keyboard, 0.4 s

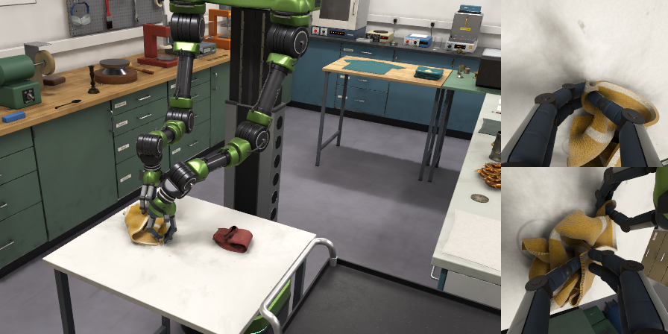R -327 854 1504, -7 87 -49, -12 -50 -86, 9, tips 0 -13 145, 12 14 146, -12 13 147. L -258 903 1406, 0 100 0, -97 0 -26, 0, tips 0 12 144, 12 -4 146, -12 -4 146. Base. Camera 1045, 2 41 91, 100 -4 0

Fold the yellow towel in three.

R> f1 w4 k1 x9 thumb 0 6 0 index 0 -6 0 middle 0 -7 -1
